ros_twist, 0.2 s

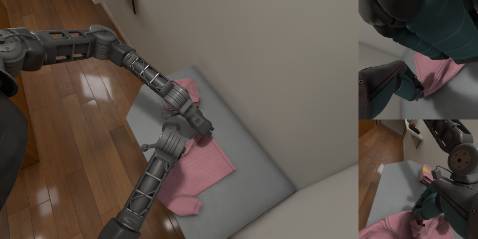R 464 164 75, 0 0 -100, 8 100 0, 0, tips 14 40 125, 21 45 124, 4 50 126, -13 47 122. L 616 217 43, 34 25 -91, -58 81 0, 0, tips 15 -37 126, 22 -50 126, 4 -48 125, -13 -47 121. Base. Camera 464 -200 816, 6 53 -85, 100 -7 2

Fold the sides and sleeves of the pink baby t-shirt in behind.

right_twist: {linear: {x: -0.069, y: 0.021, z: 0.039}, angular: {x: 0.00, y: -0.01, z: 0.07}}
right_gripper: {position: 0.000}
right_thumb: {thumb_x: 0.000, thumb_y: 0.000, thumb_z: 0.000}
right_index: {index_x: 0.000, index_y: 0.000, index_z: 0.000}
right_middle: {middle_x: 0.000, middle_y: 0.000, middle_z: 0.000}
right_ring: {ring_x: 0.000, ring_y: 0.000, ring_z: 0.000}
left_twist: {linear: {x: -0.011, y: 0.028, z: 0.006}, angular: {x: -0.19, y: 0.25, z: 0.00}}
left_gripper: {position: 0.000}
left_thumb: {thumb_x: 0.000, thumb_y: 0.000, thumb_z: 0.000}
left_index: {index_x: 0.000, index_y: 0.000, index_z: 0.000}
left_middle: {middle_x: 0.000, middle_y: 0.000, middle_z: 0.000}
left_ring: {ring_x: 0.000, ring_y: 0.000, ring_z: 0.000}
cmd_vel: {linear: {x: 0.000, y: 0.000}, angular: {z: 0.00}}
